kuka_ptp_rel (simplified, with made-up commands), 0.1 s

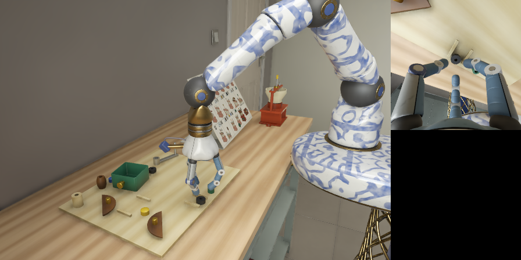R joints -64 43 -21 91 18 49 126, 395 385 67, 0 -1 -100, 0 -100 1, 35, tips 0 -25 147, 22 13 146, -22 12 146. Torso joints 582. Base. Camera 79 968 475, 46 -81 -35, -87 -49 -2

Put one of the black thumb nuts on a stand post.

PTP_REL {A1 0.01, A2 0.08, A3 0.02, A4 -0.02, A5 0.03, A6 -0.06, A7 -0.01}
GRIP(34.3)
